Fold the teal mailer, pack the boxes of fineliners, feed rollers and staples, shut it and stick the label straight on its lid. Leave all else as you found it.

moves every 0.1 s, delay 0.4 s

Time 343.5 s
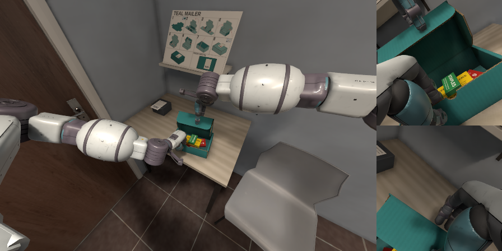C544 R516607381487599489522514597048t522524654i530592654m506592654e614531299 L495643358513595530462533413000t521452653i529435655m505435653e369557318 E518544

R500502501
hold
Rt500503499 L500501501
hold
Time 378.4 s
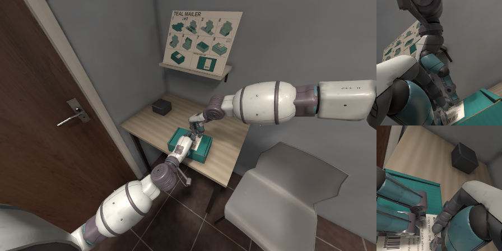C544 R516633375511599495436511576007t522544653i530572655m506572654e614529300 L507633358531561573476579444008t522453651i530425655m506424655e391641240 E518544

Lt498521503
Ri499508501 L500506500t498522503
Lt498523503
R502504503t500499500i499509501m500502500 L500505501t498525503i500498500m500498500
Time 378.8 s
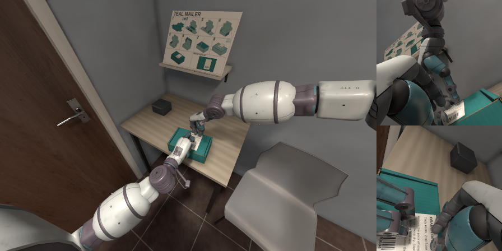C544 R517633377510599495436511576007t522544653i530572655m506572654e614529300 L506632356531561573476579444009t522454652i530425655m506424655e390641238 E518544

R502495502t500495500i500513501m500505500 L500496501t498529503i500495500m500495500
R503484502t500492500i500517501m500508500 L499486500t498534502i500491500m500492500
R505472501500501500500t500489500i500514500m500510500e507482494 L493476501t499536500i500489500m500490500e485490517
R510467496501502501500t500489500i500506499m500511500e513479489 L483471502499500501500t499533498i500489500m500489500e477483518
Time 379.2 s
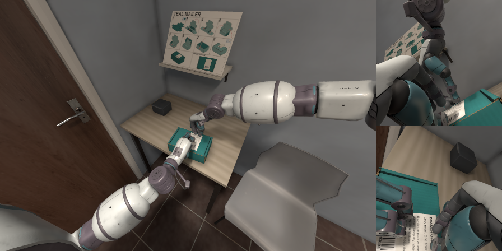C544 R517633377510599495436511576008t522544653i529572654m506572654e614529300 L506632356531561573476579444011t522456652i530425655m506424655e389641237 E518544

R522470484502505504500t500488500i500503499m500511500e529482477 L467475508499500501500t500525496i500489500m500489500e464474514
R533478471502508506500t500488500i500504499m500511500e544490464 L454484513498500501500t500497499i500491500m500491500e454465509
R541484465502509508500t500490500i500506500m500509500e551497456 L448491516498500501500t501483501e451460503
R541484464502509508500e550500451 L446491518498500501500t502480502e453457501
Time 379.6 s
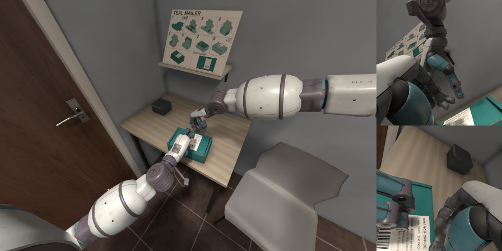C544 R518625377511599495436511576030t521535653i529590655m506581654e615525298 L504625355531561572476579443052t521487654i530414655m506415655e386638240 E518544

R541483465502510508500e547501448 L446490519498500501500t501488501e456456498
R539484464501510508500e544504446 L445491518498499501500e455448502
R539484464501510508500e541505443 L445491518499499502500t499498500e452435508
R537486467501509507500e536506444 L449492517499499502500e455428512
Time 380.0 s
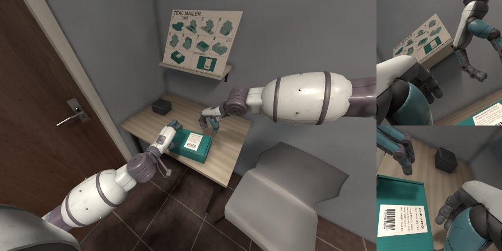C544 R533615364500600498446501584054t521521653i529596655m506595654e636520280 L483618361531564570474577441061t522486653i530404655m506404655e364621245 E518544

R525491479501505504500e522504463 L468494512e473452509
R510498492e508502486
R500503500499500500500e500499500
R499502502
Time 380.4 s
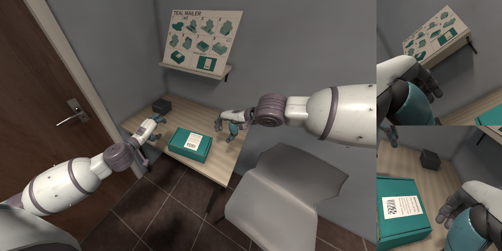C544 R547609352490600502457494590055t521520653i529596655m506596654e650522263 L464615368530566569473575440057t522481654i530404655m506404655e350603246 E518544

hold
hold
hold
L500500499
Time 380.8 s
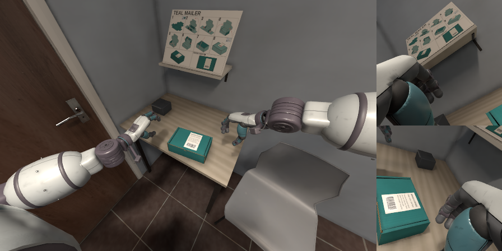C544 R551608348488599503460493591055t521520653i529596655m506596654e655523253 L459614370530567568473575439056t521481653i530404655m506404655e343591248 E518544

R501500500 L500500498
hold
L500500499
hold
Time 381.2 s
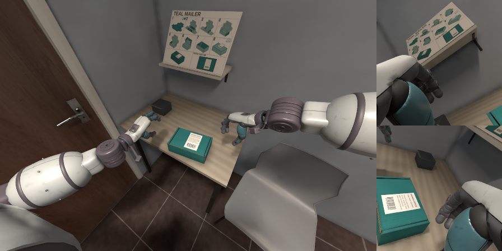C544 R552608348488599502460493591055t521520653i529596655m506596654e655523254 L459614370529567569473575439056t521481653i530404655m506404655e343591248 E518544

hold
hold
hold
hold
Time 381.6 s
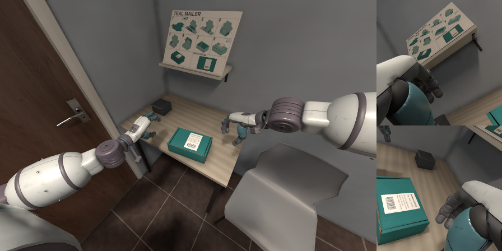C544 R552608348488599502460493591055t521520653i529596655m506596654e655523253 L459614369529567569473575439056t521481653i530404655m506404655e343591248 E518544

hold
hold
hold
hold
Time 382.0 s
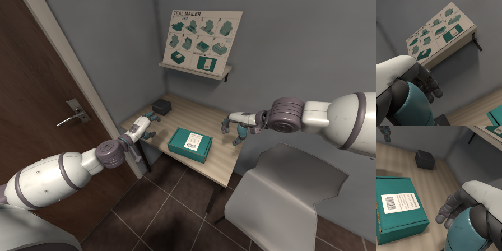C544 R552608348488599502460493591055t521520653i529596655m506596654e655523253 L459614369529567569473575439056t521481653i530404655m506404655e343591248 E518544

hold
hold
hold
hold
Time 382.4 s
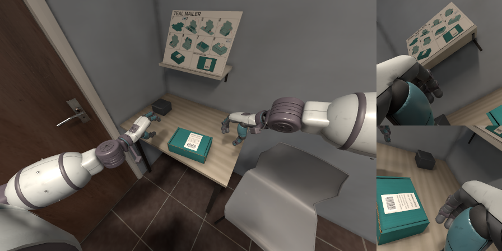C544 R552608348488599502460493591055t521520653i529596655m506596654e655523253 L459614369529567569473575439056t521481653i530404655m506404655e343591248 E518544

done
